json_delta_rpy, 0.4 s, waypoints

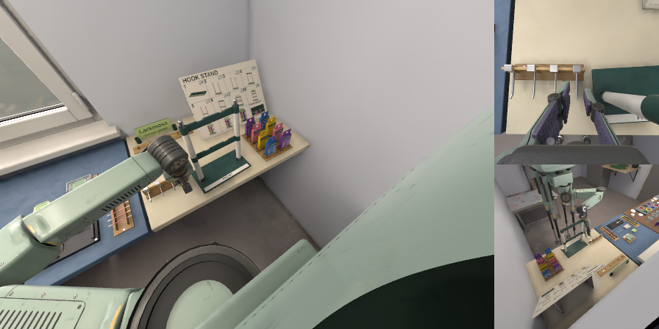R 653 -36 72, 41 0 -91, 0 -100 0, 23. Base. Camera 219 -42 591, 53 -35 -77, -56 -83 0

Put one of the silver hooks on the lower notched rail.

{"arm": {"position": {"x": 2.4, "y": -0.4, "z": -6.7}}}
